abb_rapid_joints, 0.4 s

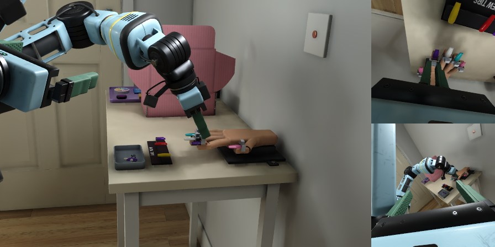R joints 96 41 -10 144 -92 63 41, 387 -96 297, 37 93 -7, 88 -37 -29, 110. L joints -21 145 63 93 -90 71 -120, 658 226 83, 42 11 -90, -8 99 8, 11. Torso joints 215. Camera 506 -647 399, 12 94 -32, 99 -11 4
T_ROB_R: MoveAbsJ [96.3,40.8,-10.0,143.8,-92.3,63.4,40.7], vmax, fine, tool0;
T_ROB_R: g_MoveTo 110.0;
T_ROB_L: MoveAbsJ [-21.2,144.8,63.3,93.2,-90.3,71.2,-120.2], vmax, fine, tool0;
T_ROB_L: g_MoveTo 11.1;
Set_torso [214.7];

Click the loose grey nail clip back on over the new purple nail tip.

T_ROB_R: MoveAbsJ [96.4,40.7,-10.1,143.7,-92.4,63.4,40.7], vmax, fine, tool0;
T_ROB_L: MoveAbsJ [-21.6,144.7,62.7,93.4,-90.9,70.8,-119.6], vmax, fine, tool0;
T_ROB_L: g_MoveTo 0.0;
